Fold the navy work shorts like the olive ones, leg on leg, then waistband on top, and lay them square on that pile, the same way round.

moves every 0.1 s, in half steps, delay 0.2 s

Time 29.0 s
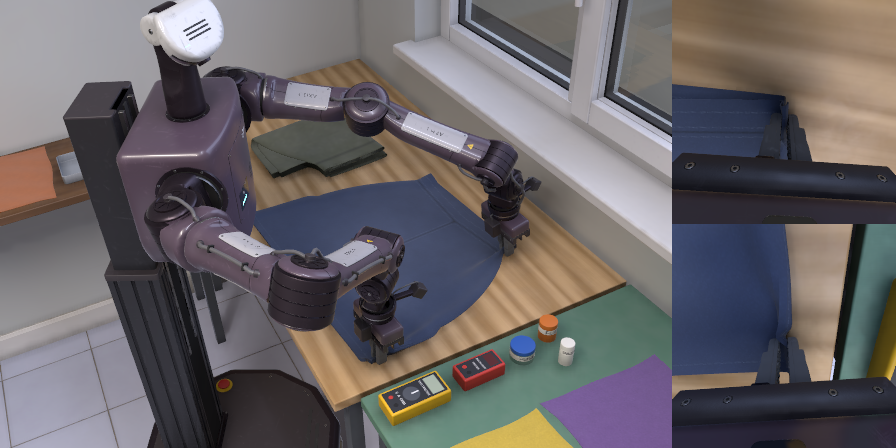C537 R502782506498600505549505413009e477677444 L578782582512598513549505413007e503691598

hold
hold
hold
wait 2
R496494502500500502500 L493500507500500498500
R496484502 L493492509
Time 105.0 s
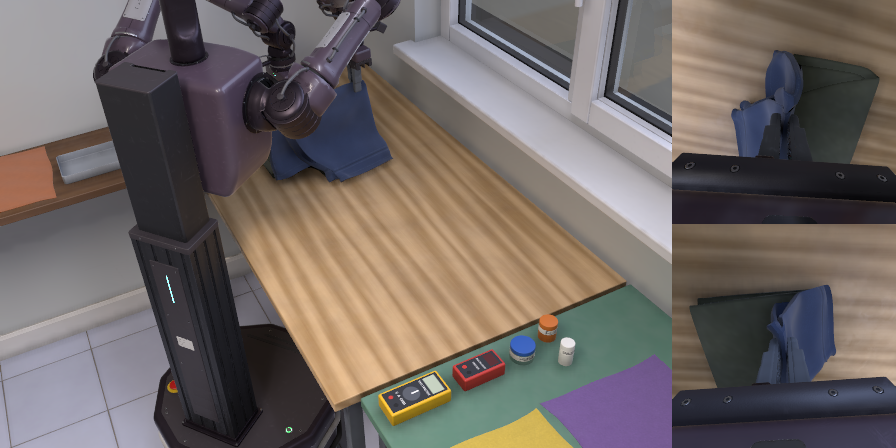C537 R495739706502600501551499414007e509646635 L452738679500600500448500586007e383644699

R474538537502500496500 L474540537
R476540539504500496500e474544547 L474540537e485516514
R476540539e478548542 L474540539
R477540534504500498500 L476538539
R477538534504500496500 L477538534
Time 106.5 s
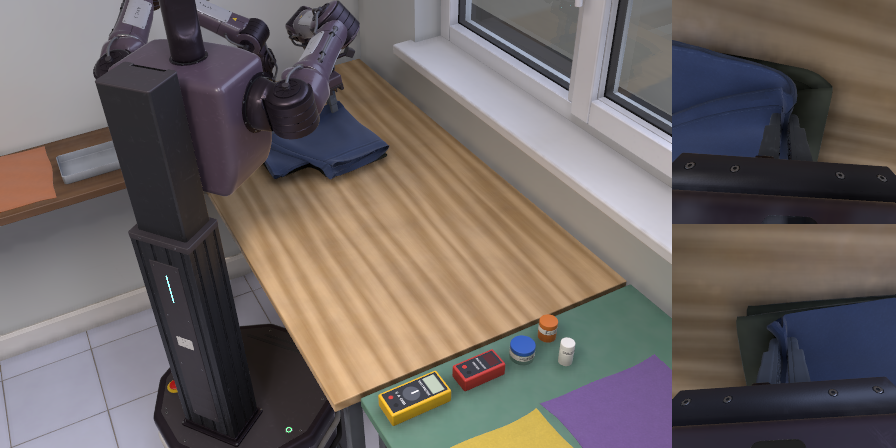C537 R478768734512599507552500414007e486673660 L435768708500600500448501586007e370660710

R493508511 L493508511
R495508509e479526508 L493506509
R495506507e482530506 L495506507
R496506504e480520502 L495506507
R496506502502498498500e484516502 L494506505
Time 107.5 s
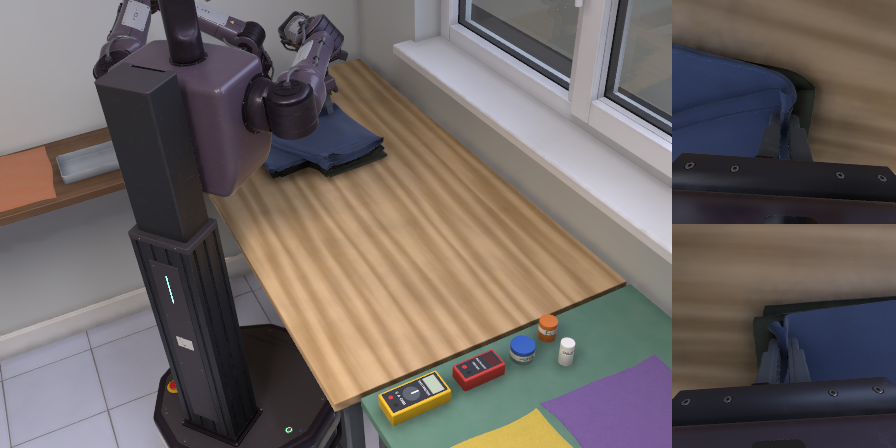C537 R475772739515598509552499414008e477681663 L431772713501600499448501586008e368662711

R500502500500500500510 L496502502502500502510
R498500500500500500520 L496502502502500502520
R496500502502500502500 L496500502
R496498504504500502530 L494500505502500502530e496510504
R496498504504500502500 L493500507e494510505
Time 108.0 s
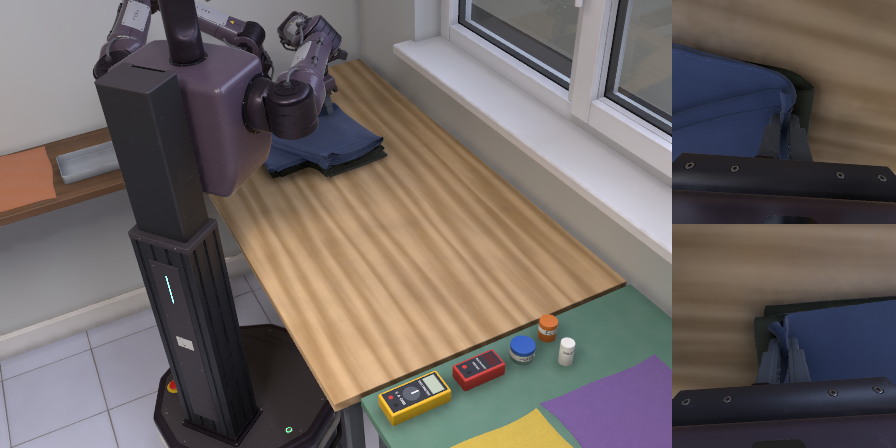C537 R475772739515598508552499414008e476681663 L431772713501600499449501586008e368662711

R494496505504500502521 L495496507500500500522e500500500
R496494502504500502500 L496492504e498500500
R496494502504500502504 L498494504500500500505e500500500
R496496502504500504500 L497496506
R494496503 L497496506
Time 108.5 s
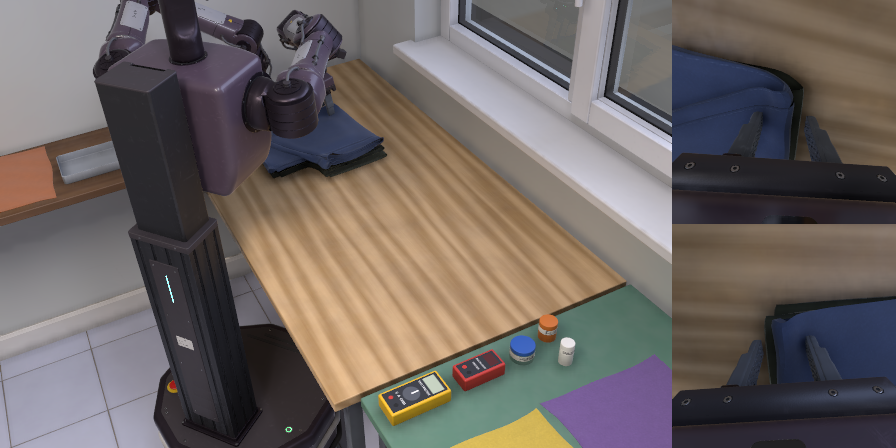C537 R474771742514598511552503414052e477681663 L429771716500600499449501586052e366663711

R496494502502500502500 L496496504
R496496502502500502500 L496496502
L496498500
hold
hold
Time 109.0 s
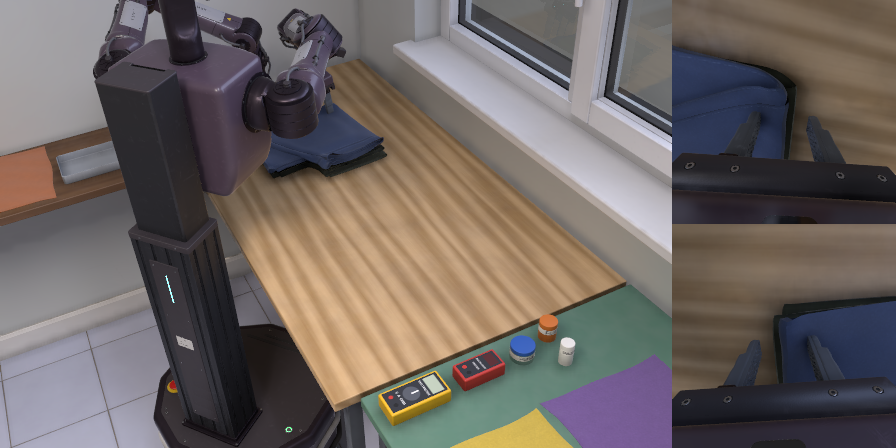C537 R472770744512598514552506414052e477681663 L428771718500600499449501586052e365662711

L502498498
hold
hold
R501498494 L502498496
R503498492 L504498496
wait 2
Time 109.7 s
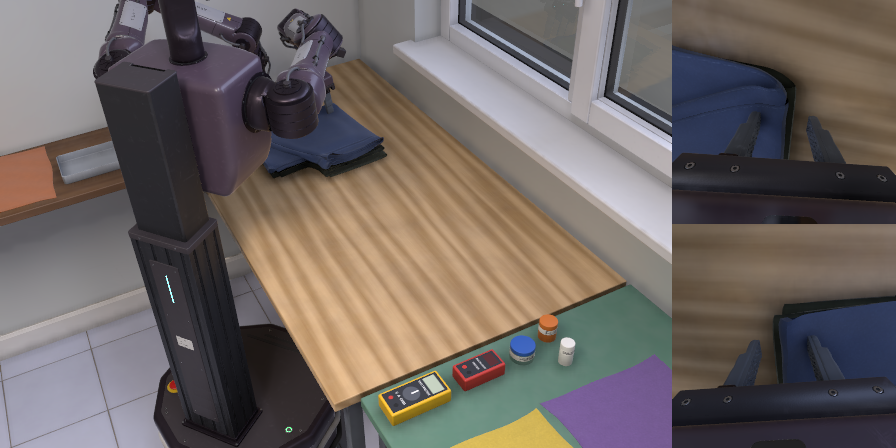C537 R473770744512598514552506414052e477681663 L429771717500600499449501586052e365662711

hold
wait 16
R501492494502500500500 L502492498
R501484494502500500503 L502484498502498500503
R501478494502500500500 L500478496
R497474494502500502505 L500474496500500500505
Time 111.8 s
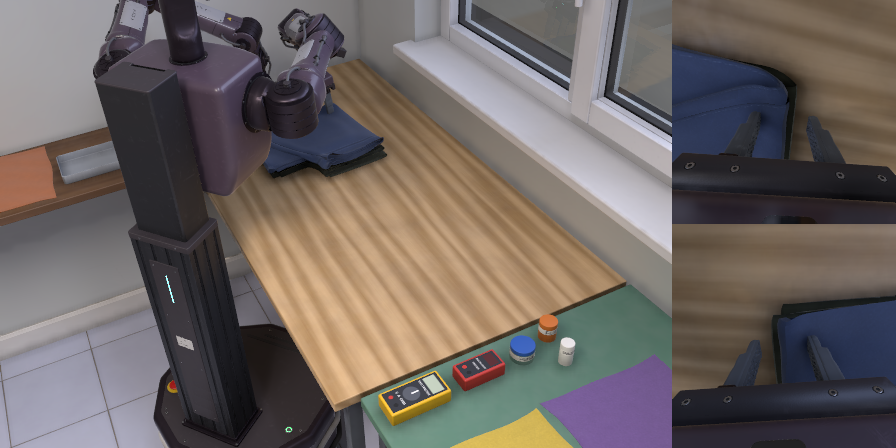C537 R473770743512598514552506415052e479680662 L429770717500600499449501586052e365662711

R499468494502500502500 L500468498
R501462494502500502506 L502462498502500500510
R499456492 L502454496
R501448490502500500509 L501446492500500500510
R502438482500500502500 L503438488e497468486
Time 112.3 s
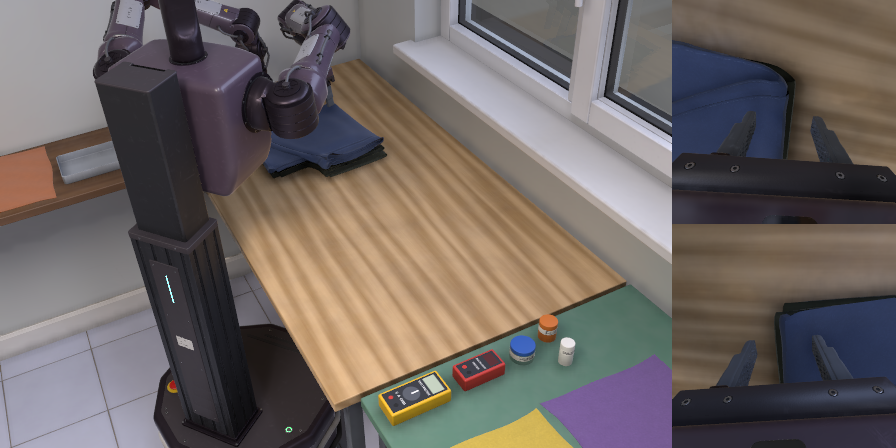C537 R472762743511598516552508415063e482674661 L429762717500600500448500585062e362659710

R508432475496500502512 L506432479500500502511
R515428464494500503500 L507428469
R520428458492500503509e516446476 L508428463500500500509
R522430456492500505500e512442475 L510432459
R522436456492500503506e511448471 L510436457500500500507
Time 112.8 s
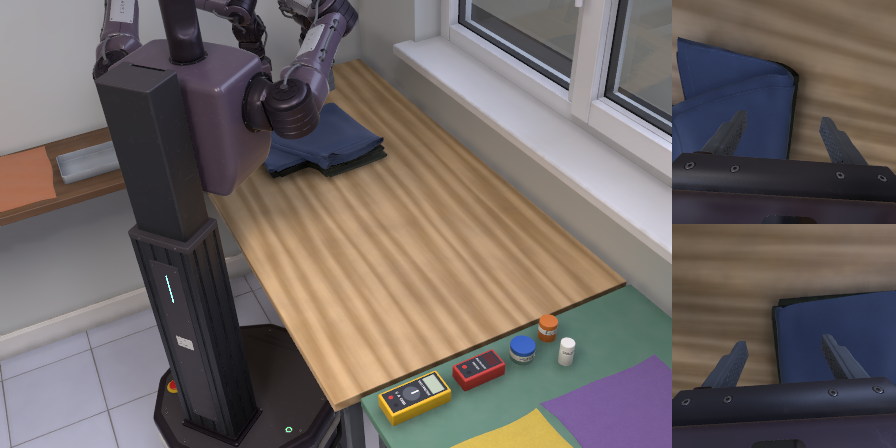C537 R474745738510598514552508415084e488664657 L430745713500600501448499585084e360650706

R526442453492500503500e513456473 L512442455e511458473
R527448453494500503505e515460470 L516448454498500500505e515454468
R526456455494500503500e513462471 L516456454
R522462460494500503503e505464473 L514462456500500500503
R519468464e506472477 L512468463
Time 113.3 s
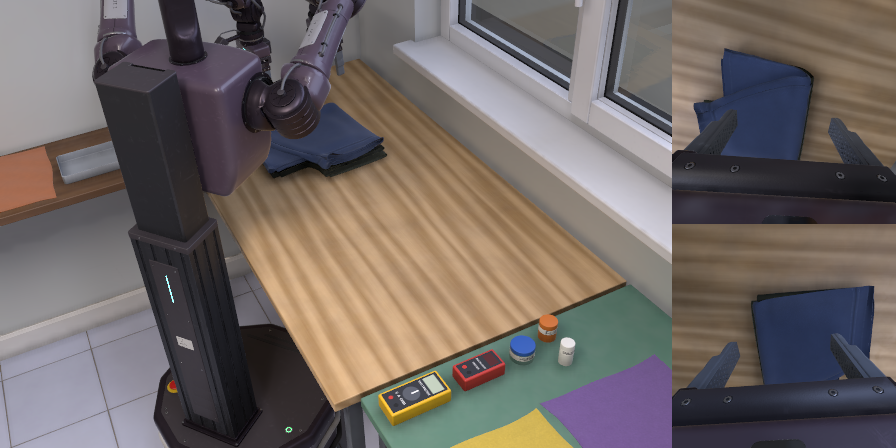C537 R481727725506599508552503414104e494646646 L434727701500600500448500585105e360638698

R517474468496500500500 L511476467
R515480472496500500500 L509480471
R512486477496500502503 L508484475
R508488481 L506488481
R507490485e495488494 L505490485
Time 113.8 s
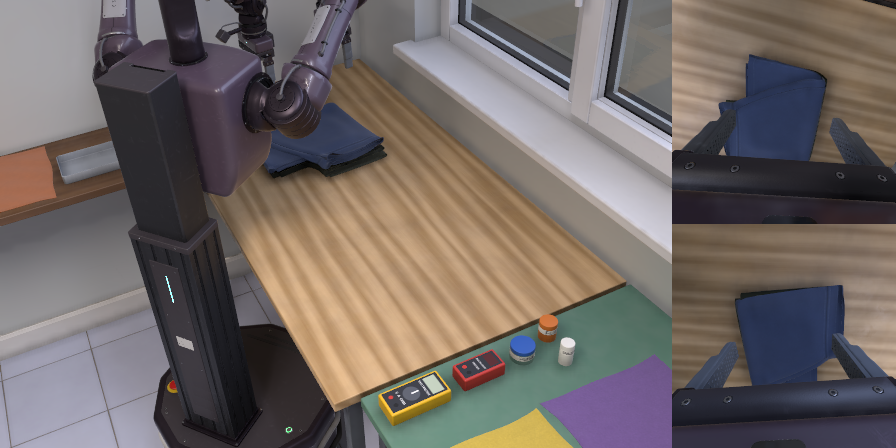C537 R486720717505600504551501414110e498640639 L437720691500600501448500585108e363635695

R503494492e492492499 L501494490
hold
hold
hold
hold
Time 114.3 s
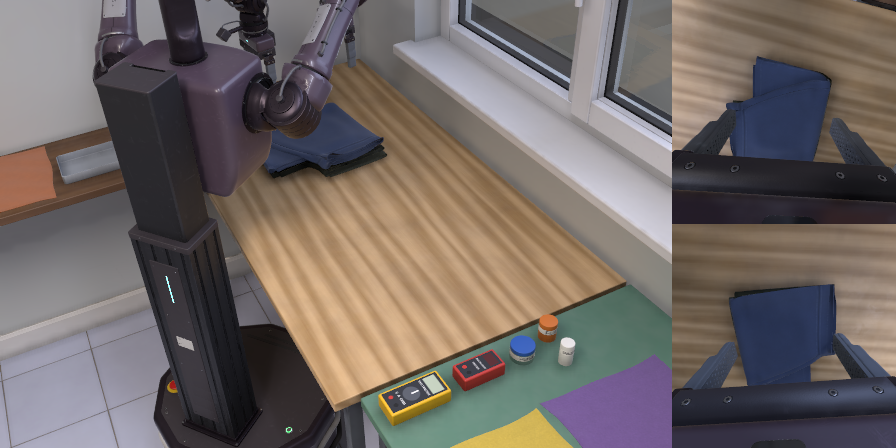C537 R488718715504600503552501414110e498638637 L438718689500600501448500585108e363634695

hold
hold
R498498498
hold
hold
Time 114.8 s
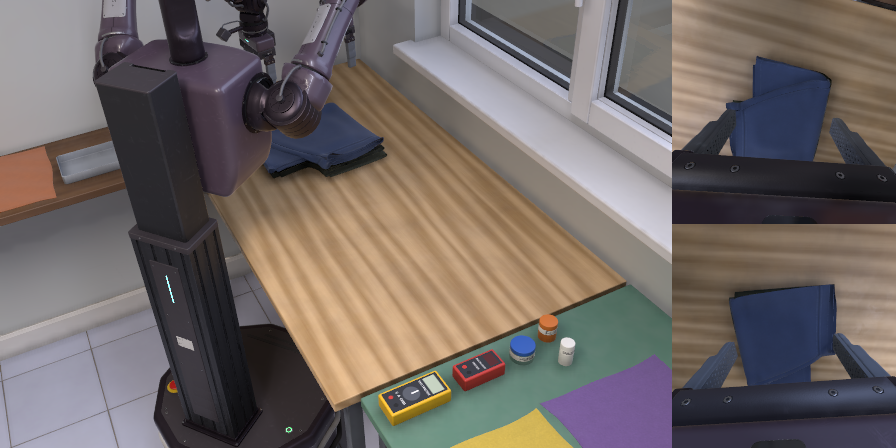C537 R488718715505600503552500414110e498638638 L438718689500600500448500585108e363634695

hold
hold
hold
hold
hold
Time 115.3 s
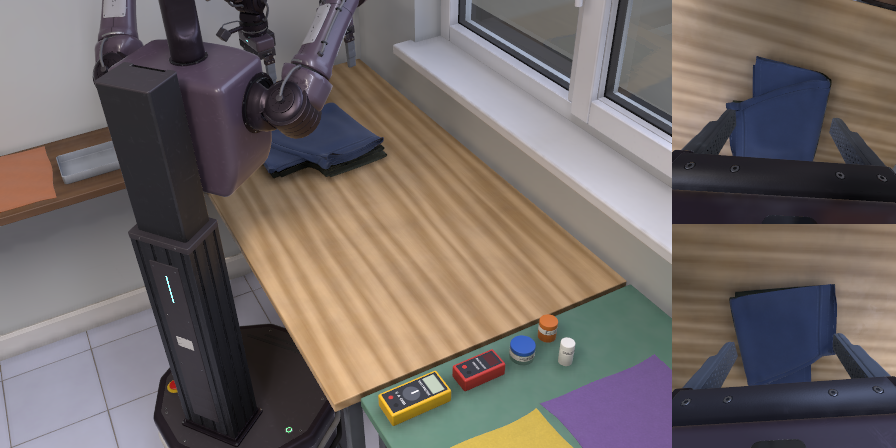C537 R488718715505600503552501414110e497638638 L438718689500600500448500585108e363635695

done
